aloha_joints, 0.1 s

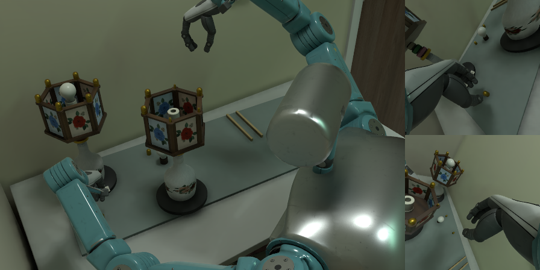R joints 148 36 -78 76 91 -102 36, 579 -220 412, 0 0 -100, 100 9 0, 24, tips 16 27 124, 24 66 125, 6 67 125. L joints 91 18 -41 58 71 -83 -34, 710 131 76, 0 0 -100, -49 87 0, 30, tips 15 -24 124, 24 -69 126, 7 -69 125. Torso joints 115. Base. Camera 2 682 927, 43 -67 -60, -86 -51 -5
[1.582, 0.314, -0.716, 1.016, 1.235, -1.440, -0.592, 0.31, 0.015, -0.024, 0.124, 0.024, -0.069, 0.126, 0.007, -0.069, 0.125, 2.589, 0.628, -1.358, 1.322, 1.588, -1.778, 0.636, 0.25, 0.016, 0.027, 0.124, 0.024, 0.066, 0.125, 0.006, 0.067, 0.125, 0.115, 0.000, 0.000, 0.000]

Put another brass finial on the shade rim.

[1.566, 0.314, -0.718, 1.020, 1.230, -1.428, -0.596, 0.31, 0.016, -0.024, 0.124, 0.024, -0.069, 0.126, 0.007, -0.069, 0.126, 2.589, 0.627, -1.359, 1.322, 1.588, -1.778, 0.636, 0.25, 0.015, 0.026, 0.124, 0.024, 0.065, 0.125, 0.006, 0.067, 0.125, 0.115, 0.000, 0.000, 0.000]
